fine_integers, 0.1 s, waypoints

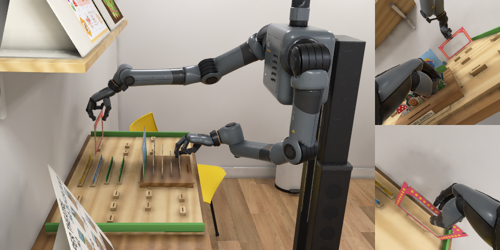R 783 -278 148, 7 0 -100, 99 11 7, 26, tips 17 26 124, 25 68 124, 6 68 125, -12 33 67. L 429 -104 49, 56 2 -83, -83 0 -56, 0, tips 21 -58 114, 25 -68 125, 6 -66 128, -12 -33 68. Base. Camera 486 1488 704, -4 -95 -31, -100 4 3
78263,-27804,14773,20584,23099,735,2582,1698,2567,12355,2543,6790,12441,560,6806,12452,-1246,3334,6747,42941,-10413,4912,-18794,18735,-5498,0,2092,-5833,11377,2546,-6836,12474,560,-6633,12843,-1245,-3320,6766,0,0,0

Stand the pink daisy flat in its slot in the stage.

78245,-27835,14783,20585,23097,733,2589,1705,2587,12330,2568,6757,12443,560,6771,12454,-1219,3309,6788,42943,-10403,4903,-18784,18784,-5481,0,2292,-6633,10877,2546,-6436,12374,560,-6533,12743,-1217,-3296,6809,14,0,-8
